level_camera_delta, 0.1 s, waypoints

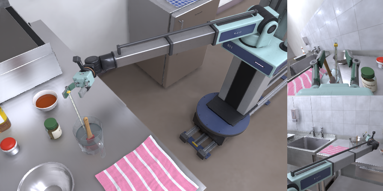R -258 771 652, -20 -21 -96, -96 26 14, 60. Base. Camera 1011, 2 76 65, 100 -3 0

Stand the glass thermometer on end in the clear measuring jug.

R510490550501500500522 B501500500
